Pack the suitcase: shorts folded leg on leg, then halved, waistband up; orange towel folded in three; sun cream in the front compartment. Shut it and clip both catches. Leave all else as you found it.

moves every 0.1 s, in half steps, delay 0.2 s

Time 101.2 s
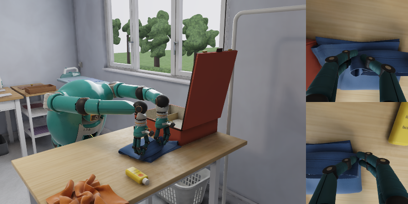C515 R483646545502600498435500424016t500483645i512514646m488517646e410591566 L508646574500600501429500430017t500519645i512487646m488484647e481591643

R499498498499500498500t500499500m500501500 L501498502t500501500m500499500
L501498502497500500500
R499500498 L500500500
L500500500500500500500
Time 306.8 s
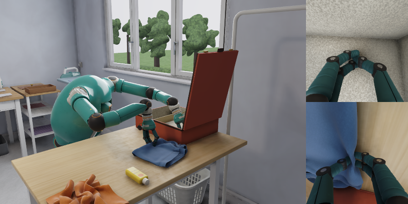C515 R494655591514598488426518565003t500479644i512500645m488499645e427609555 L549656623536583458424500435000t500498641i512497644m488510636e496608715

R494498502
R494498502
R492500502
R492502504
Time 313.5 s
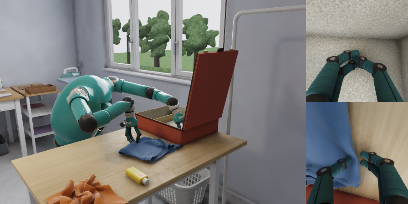C515 R469654601514598488426518565030t500476645i512523646m488523646e417609550 L549656623536583458424500435000t500498641i512497644m488510636e496608715

Ri500499500m500499500
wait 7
R504490498500500502500t500493500i500507500m500507500
R504476498t500490500i500509500m500510500e504474496
R510466496i500508500e506458496
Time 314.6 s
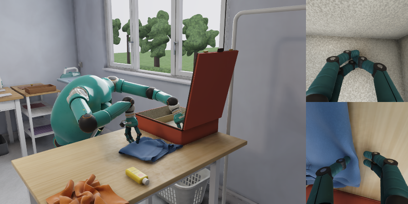C515 R469654601514598488426518565031t500475646i512524647m488523647e417609550 L549656623536583458424500435000t500498641i512497644m488510636e496608715

R516464494502502502500e508466498
R524470493504502502500e508482500
R532476491506502502500
R542478491506502500500
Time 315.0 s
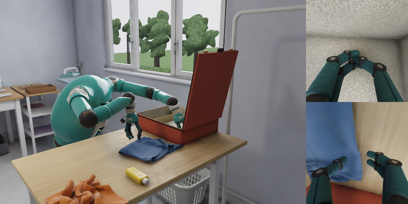C515 R472645600513599490426516566049t500466646i512532647m488533647e419602549 L549656623536583457424500435000t500498641i512497644m488510636e496608716

R548482490506502500500
R556484488506502502500
R562488486506502502500
R564490486506502500500
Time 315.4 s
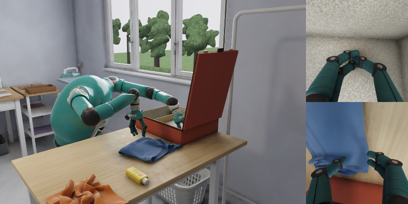C515 R480641599512599494427513567050t500466646i512533647m488533647e423601551 L549656623536583458424500435000t500498641i512497644m488510636e496608715

R564492484506502500500
R566494484506502500500
R566496484504502500500
R562498484504502500500
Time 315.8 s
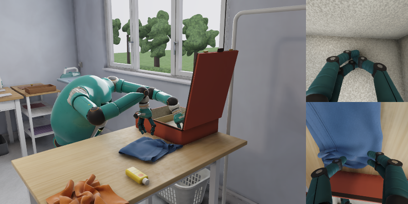C515 R493638596511599498428509569050t500466646i512533647m488533647e430601555 L549656623536583458424500435000t500498641i512497644m488510636e496608715

R557500482506502500500
R557504482506502500500
R557506482504502502500
R557508480504502502500
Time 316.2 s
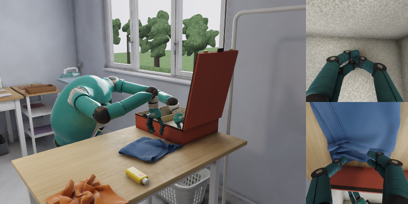C515 R505637592511599503429506570050t500466646i512533647m488533647e436601560 L549656623536583458424500435000t500498641i512497644m488510636e496608715

R559508478504502502500
R557510478504502502500
R555512478504502502500
R553514478506502502500
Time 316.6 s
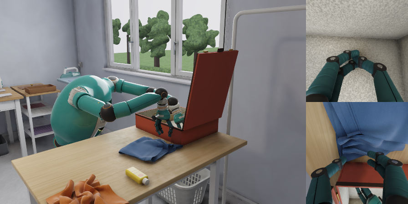C515 R519638588509599507430501572050t500466646i512533647m488533647e444599567 L549656623536583458424500435000t500498641i512497644m488510636e496608715

R549516480504502502500
R539520483502500502500
R530524485
R522524487
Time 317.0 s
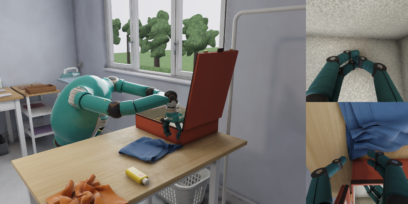C515 R528641584507599510431498572050t500466646i512533647m488533647e452597576 L549656623536583458424500435000t500498641i512497644m488510636e496608715

R516520492500502500500
R510514496
hold
hold
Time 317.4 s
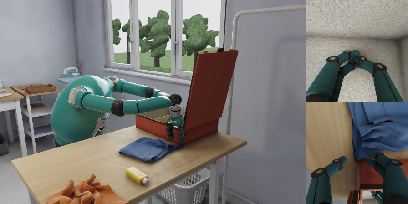C515 R531645582507599510431497572050t500466646i512533647m488533647e454598580 L549656623536583458424500435000t500498641i512497644m488510636e496608715

L494548506
L494540508
L494534508
L492528508
L492520508
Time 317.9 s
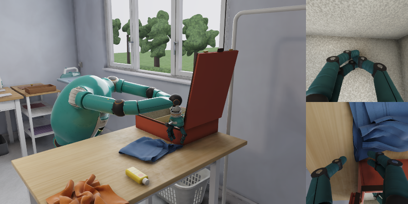C515 R531645582507599510431497573050t500466646i512533647m488533647e454598580 L549656624535584458424500435000t500498641i512497644m488510637e496607716

L494514506
L496508506
L498504506
L500504504
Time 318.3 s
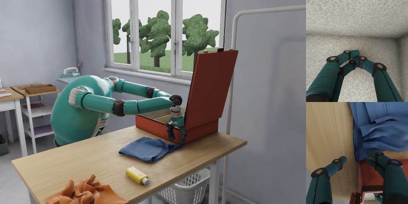C515 R531645582507599510431497573050t500466646i512533647m488533647e454598580 L548656624535584459424500435000t500498641i512498644m488510638e496607716

hold
Lm500506497
hold
L500504502t500487492i500511495m500502500
L492500508502500502500t500492495i500506497m500497502
L485496516504498502500t500498499i500501500m500493505
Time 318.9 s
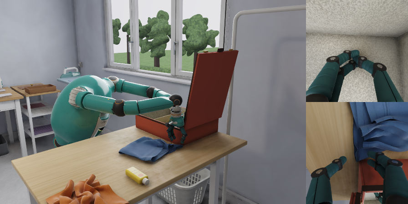C515 R531645582507599510431497573050t500466646i512533647m488533647e454598580 L547656625535585460424500435000t500498642i512497644m488509639e496607717

L473490525504498504500t500504502i500496502m500489506
L465484529506498506500t500504502
L463484531506498506500t500505502i500497501
L463486531506498506500m500489505
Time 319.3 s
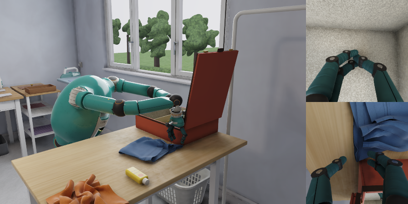C515 R532645582507599510431497573050t500466646i512533647m488533647e454598580 L541653631533587464425501434000t500499643i512494646m488507641e498605722

L463490531506496508500
L461492531506496508500t500505501
L461494531508498508500
L463494531508498508500m500488505
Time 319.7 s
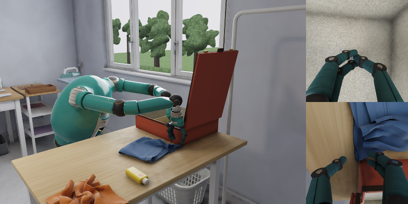C515 R532645582507599510431497573050t500466646i512533647m488533647e454598580 L533651637530590468426500432000t500499642i512493646m488507640e499603729

L461496531506498506500t500505502m500488506
L461500531506496508500t500506502
L461502531508496508500m500487506
L461502529508498508500
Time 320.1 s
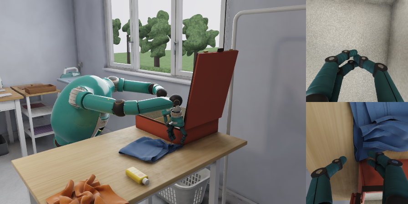C515 R531645582507599510431497573050t500466646i512533647m488533647e454598580 L524650645526593474428500430000t500500642i512493646m488507640e499602734

L457506527508498508500
L459506527508498508500
L459508529508498508500
L459510529508498510500
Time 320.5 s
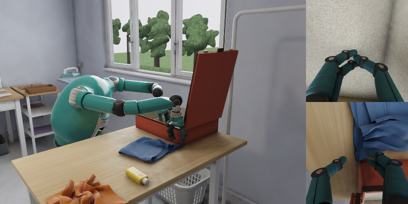C515 R531645582507599510431497573050t500466646i512533647m488533647e454598580 L516651651522595479429501430000t500500641i512493646m488507640e499602737

L461510531506498510500t500506502
L463510533506498508500
L469508531506498506500i500500499m500487507
L475508527i500501500
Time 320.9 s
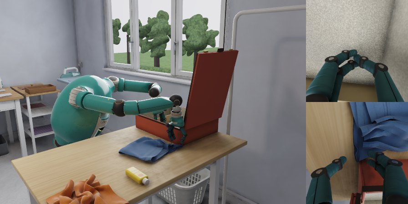C515 R531645582507599510431497573050t500466646i512533647m488533647e454598580 L506653659516598485430500428000t500500641i512492646m488507639e499603742

L481506521
L487506516
L492502508
hold
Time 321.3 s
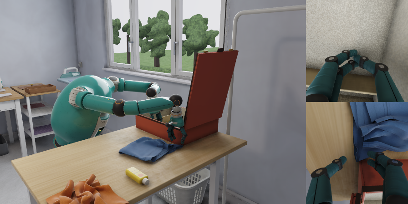C515 R531645582507599510431497573050t500466646i512533647m488533647e454598580 L502654663515598486431500428000t500500641i512493646m488507640e499603746

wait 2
Lm500486507
L498500502
L496500504
L496502506
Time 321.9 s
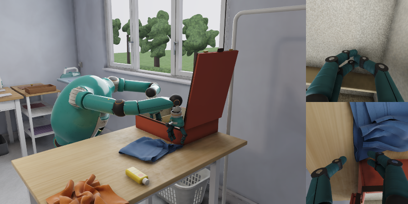C515 R531645582507599510431497573050t500466646i512533647m488533647e454598580 L502654663515598486430500428000t500500641i512493646m488507640e499603746

L496502506
L496500504
L496500504t500506502i500501499
L496500506
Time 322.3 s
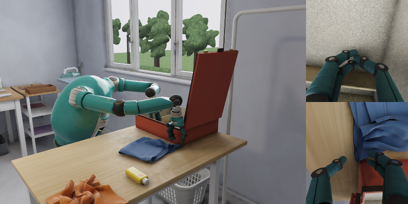C515 R531645582507599510431497573050t500466646i512533647m488533647e454598580 L501654664515598486430500428000t500500641i512493646m488507640e498603747

L496500506
L496500506i500501500
L496500504
L496500504
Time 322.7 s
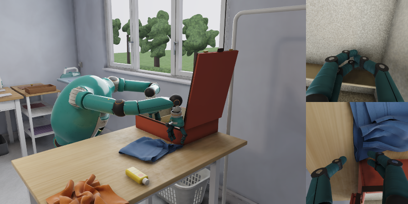C515 R531645582507599510431497573050t500466646i512533647m488533647e454598580 L500654665515598486430500428000t500501641i512493646m488507640e498603748

L494500504
L494500506
L496502506
L496502504
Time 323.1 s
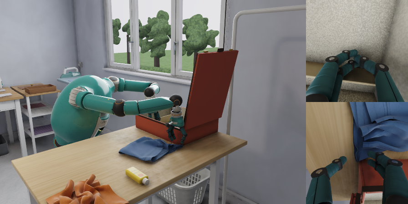C515 R531645582507599510431497573050t500466646i512533647m488533647e454598580 L499654666515598486430500428000t500501641i512494646m488507640e498603749

L496500504
L496500506
L500500500i500502500
hold
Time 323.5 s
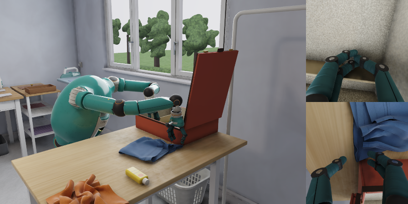C515 R532645582507599510431497573050t500466646i512533647m488533647e454598580 L498654667515598486430500428000t500501641i512494646m488507640e498603750

hold
Li500501499
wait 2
R500504502
R500508502500502500500
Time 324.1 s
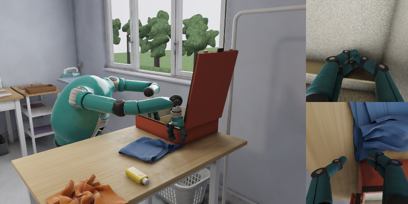C515 R532645582507599510431497573050t500466646i512533647m488533647e454598580 L498654667515598486430500428000t500501641i512494646m488507640e498603749

R500514504
R500518504498504502500
R502520504498504502500
R502520504500504500500
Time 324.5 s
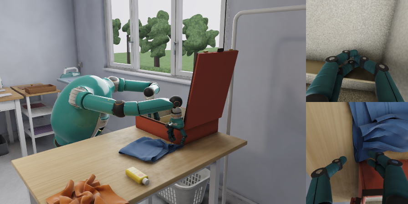C515 R532648583506599510433497574050t500466646i512533647m488533647e454599580 L498654667515598486430500428000t500501641i512494646m488507640e498603749

R500520502500504500500
R500518500
R502518502
R502516502
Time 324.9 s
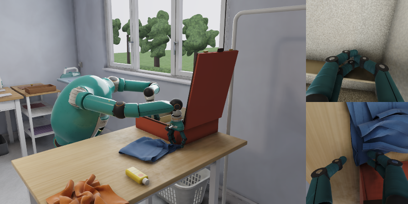C515 R532653583506599509434497575050t500466646i512533647m488533647e454601581 L498654667515598486430500428000t500501641i512494646m488507640e498603749

R500510500
R500506500
R500504500
hold
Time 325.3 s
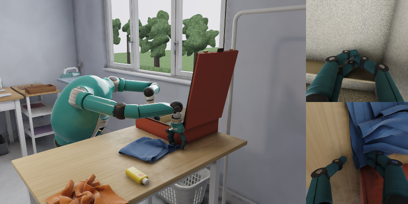C515 R532655583506599509434497575050t500466646i512533647m488533647e454602581 L498654667515598486430500428000t500501641i512494646m488507640e498603749

hold
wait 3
R496498502
R496496502
hold
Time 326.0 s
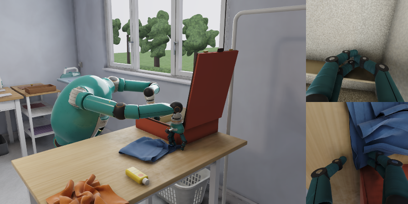C515 R532655584506599509434497575050t500466646i512533647m488533647e454603581 L498654667515598486430500428000t500501641i512494646m488507640e498603749

hold
hold
R500502500
R500504500
R500506500
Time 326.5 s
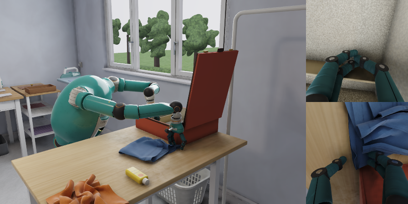C515 R532655584506599509434497575050t500466646i512533647m488533647e454603580 L498654667515598486430500428000t500501641i512494646m488507640e498603749

R500506500
R498506500
R498506500
R500506500i500501500
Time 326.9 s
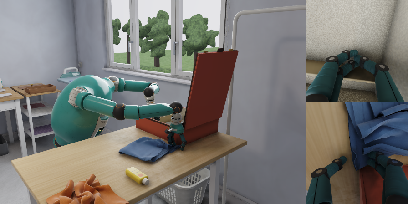C515 R532656584506599509434497575050t500466646i512532647m488533647e454603580 L498654667515598486430500428000t500501641i512494646m488507640e498603749

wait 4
Rt500505500i500496500m500495500
hold
Rt500505500i500495500m500495500
Rt500506500i500495500m500495500
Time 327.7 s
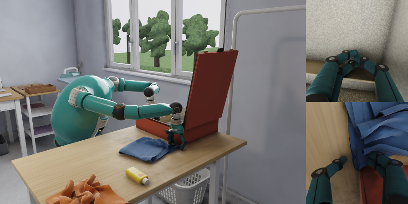C515 R532656584506599509434497575045t500468646i512531646m488530647e454603580 L498654667515598486430500428000t500501641i512494646m488507640e498603749

Rt500506500m500495500
Rt500506500i500495500m500495500
Rt500506500m500495500
Rt500506500i500495500m500495500
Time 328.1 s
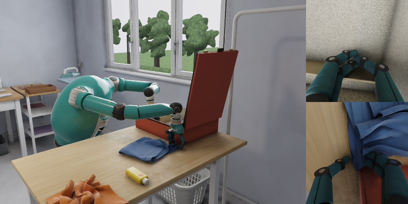C515 R532656584506599509434497575035t500474646i512528646m488525647e454603580 L498654667515598486430500428000t500501641i512494646m488507640e498603749

Rt500506500m500495500
Rt500506500i500496501m500494500
Rt500506500i500495501m500494500
Rt500506500i500495500m500494500
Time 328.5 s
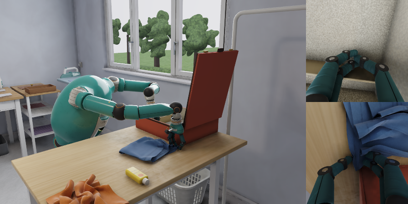C515 R532656584506599509434497575023t500482646i512525647m488519647e454603580 L498654667515598486430500428000t500501641i512494646m488507640e498603749

R500506498t500506500i500494500m500494500
Rt500506500i500494500m500494500
R500504498t500506500i500494500m500494500
Rt500506499i500494499m500493499
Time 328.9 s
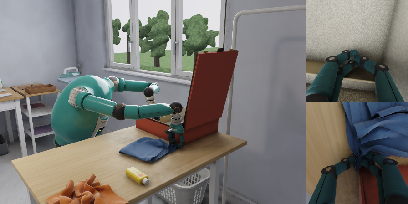C515 R531656584506599510434497575011t500488646i512522647m488513647e454603581 L498654667515598486430500428000t500501641i512494646m488507640e498603749

Rt500506499i500494499m500493499
Rt500506499i500494499m500493499
R500506498t500501500m500492499
Ri500494500m500497499
Rt500501499
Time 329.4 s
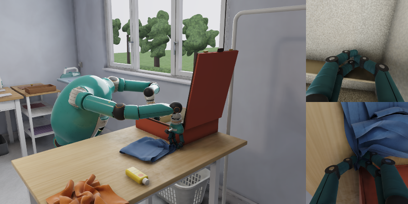C515 R531656584506599509434497575006t500491647i512518647m488509648e454603580 L498654667515598486430500428000t500501641i512494646m488507640e498603749

Ri500494499m500498498
Rt500510496i500494498m500491497
R502506498t500520490i500486494m500483492
Rt500528483i500479490m500475487
R500504498t500528482i500478490m500474486
Rm500474487
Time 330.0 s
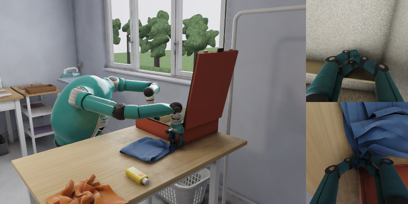C515 R532656584506599510434497575001t500494645i512515646m488509648e454603581 L498654667515598486430500428000t500501641i512494646m488507640e498603749

Rt500526483
R500506498
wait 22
R502504496500496498500
R504504494500490496500
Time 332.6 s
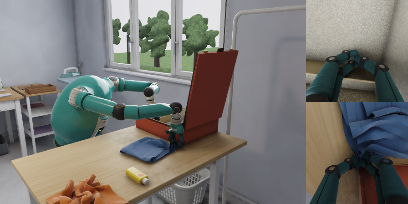C515 R532656584506599510434497575000t500494645i512513646m488509648e454603580 L498654667515598486430500428000t500501641i512494646m488507640e498603749

R506504494500484492500
R508502494502478490500
R508502492502476490500
R508502494502476488500
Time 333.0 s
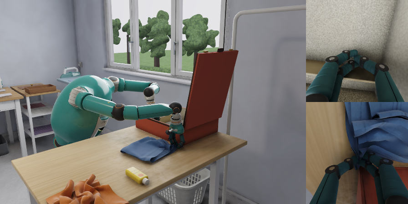C515 R533656583510599511426500567000t500494645i512513646m488509648e453604579 L498654667515598486430500428000t500501641i512494646m488507640e498603749

R508502494502478488500
R508502494502478488500
R508502496502476488500
R508500496502476488500
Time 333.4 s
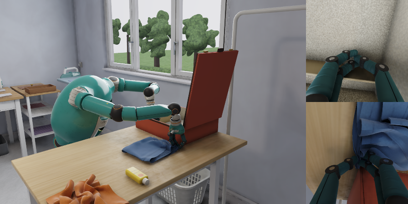C515 R534655582516598515416506554000t500494645i512513645m488509648e451604576 L498654667515598486430500428000t500501641i512494646m488507640e498603749

R508500496502476488500
R510502496504476488500
R508502496502478488500
R508502498502478486500
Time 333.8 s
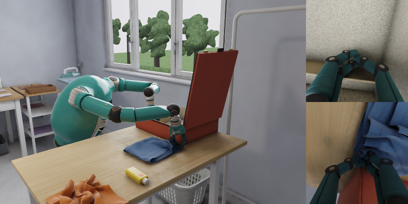C515 R536655581521596520408513538000t500495644i512513645m488508648e450605575 L498654667515598486430500428000t500501641i512494646m488507640e498603749

R508502498502478486500
R508502498500478486500
R508502498500478486500
R508502498502478486500
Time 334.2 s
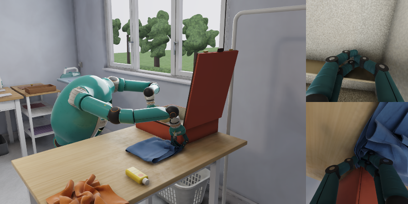C515 R538655581528593525405523520000t500495644i512513645m488508648e448606573 L498654667515598486430500428000t500501641i512494646m488507640e498603749

R508504498502478486500
R508504498499480484500
R510502498499480484500i500482492
R510504498499478484500
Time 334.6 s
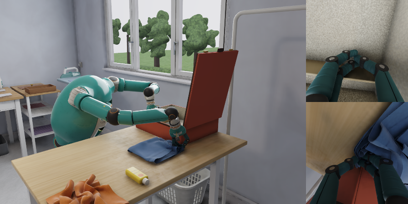C515 R539654581533590530406533505000t500495644i512513645m488508648e446608572 L498654667515598486430500428000t500501641i512494646m488507640e498603749

R508504498499478484500
R508504498501480484500
R510504498501480484500
R510504500499480484500
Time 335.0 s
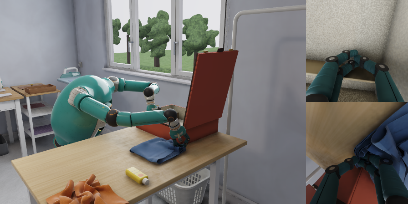C515 R541654581538586536410543490000t500495644i512512645m488508648e445610571 L498654667515598486430500428000t500501641i512494646m488507640e498603749

R510504500499480482500
R510504500499482482500
R508504500499484484500
R508504500500486486500
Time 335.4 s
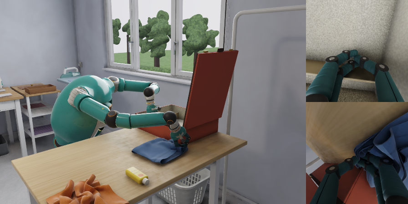C515 R542654582541582540417552479000t500495644i512512645m488508648e445611571 L498654667515598486430500428000t500501641i512494646m488507640e498603749

R508504498502488488500
R506504498502492492500
hold
hold
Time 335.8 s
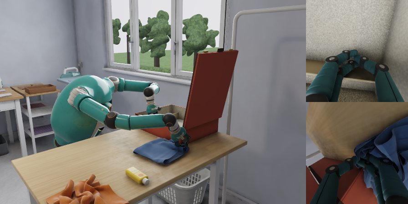C515 R543654582544579544424558472000t500496644i512512645m488508648e445612571 L498654667515598486430500428000t500501641i512494646m488507640e498603749

R506504498500500498500
R506504496500500496500
R506504494
hold
R506504494500500498500
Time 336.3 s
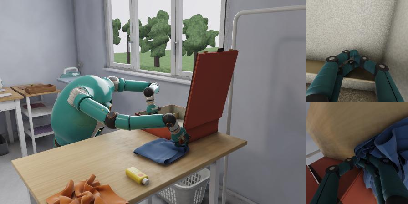C515 R543654582544578544424559471000t500496644i512512645m488508648e445612571 L498654667515598486430500428000t500501641i512494646m488507640e498603749

R506504492
hold
hold
R506504494 L502502500
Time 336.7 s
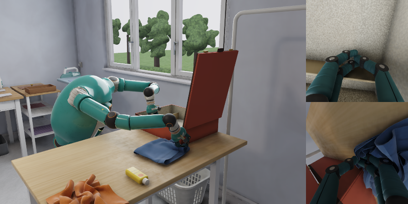C515 R543654582544578544425559471000t500496644i512512645m488509648e445612571 L498654667515598486430500428000t500501641i512494646m488507640e498603749

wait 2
R506504492498502496500 L500500502
hold
R508502490 L500502502
R508502488 L500502504
